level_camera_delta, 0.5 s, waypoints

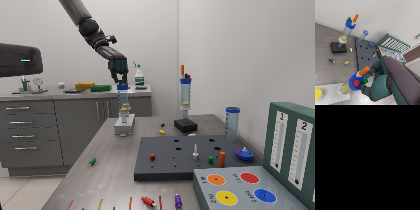R -151 67 728, 6 100 -2, 86 -6 -51, 9, tips 15 30 124, 15 64 125, 7 44 66, -10 42 59, -22 41 53. Base. Camera 290, -1 23 97, 100 3 0

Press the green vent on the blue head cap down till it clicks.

R507481496500500500520t500486501i500513501m499500507r500499506l501499505 B500500500
